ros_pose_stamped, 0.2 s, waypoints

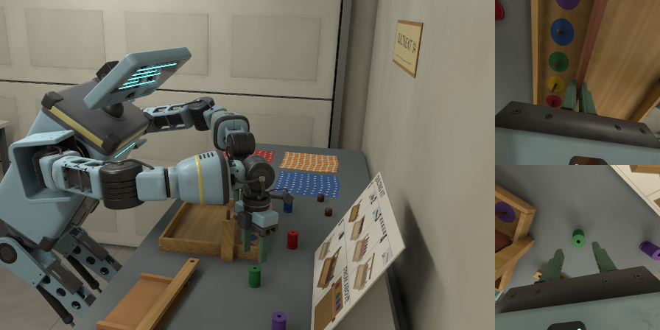R 654 -368 93, 0 0 -100, 71 -70 0, 54. L 571 -67 72, 0 1 -100, -100 1 0, 7. Base. Camera 756 -1381 662, -12 94 -32, 99 13 3
right_pose: {position: {x: 0.6536, y: -0.3678, z: 0.0927}, orientation: {x: 0.923, y: 0.385, z: -0.001, w: 0.000}}
right_gripper: {position: 0.0540}
left_pose: {position: {x: 0.5709, y: -0.0670, z: 0.0718}, orientation: {x: -0.704, y: 0.710, z: 0.003, w: 0.004}}
left_gripper: {position: 0.0073}
base: {forward: 0.0000, left: 0.0000, turn_left: 0.000}

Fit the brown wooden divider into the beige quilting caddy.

right_pose: {position: {x: 0.6535, y: -0.3678, z: 0.0927}, orientation: {x: 0.923, y: 0.385, z: -0.001, w: 0.000}}
left_pose: {position: {x: 0.5706, y: -0.0660, z: 0.0658}, orientation: {x: -0.704, y: 0.710, z: 0.003, w: 0.004}}
left_gripper: {position: 0.0000}
